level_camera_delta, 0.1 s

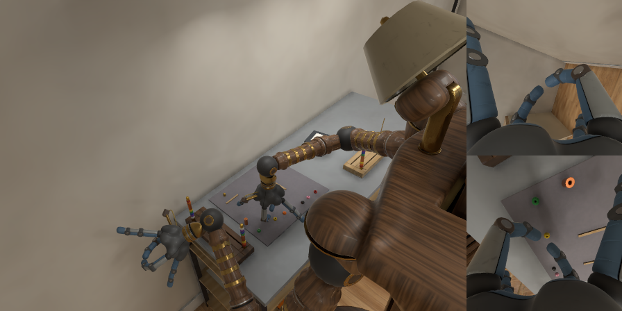R 52 1112 937, 1 100 0, 40 0 92, 23, tips 0 -21 163, 146 0 157, 0 22 163, -146 0 158. L -411 958 636, -89 36 -26, -16 28 95, 12, tips 0 16 163, 144 0 159, 0 -16 163, -143 0 160. Base. Camera 2023, -6 63 77, 100 10 0

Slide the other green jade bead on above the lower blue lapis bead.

R462512470500502501501t500500500i499500500m500500500r500500500 L500500500500500500500t500500500i502500498m500500499r496500496 B500500500
